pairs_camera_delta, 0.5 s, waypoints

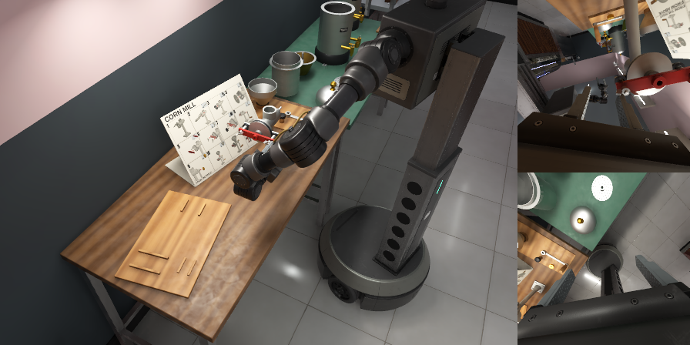R 518 -697 1746, 0 72 69, 94 -24 25, 110. L 64 -81 1436, 47 -62 63, -79 -61 -1, 46. Base. Camera 1155, -1 -72 -69

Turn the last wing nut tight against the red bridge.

R: position x=+0 y=+0 z=+0 | L: position x=-10 y=+10 z=+18 rotation rx=-7.5 ry=+9.6 rz=-9.7 grip=-1 | base forward=+0 left=+0 turn_left=+0.0
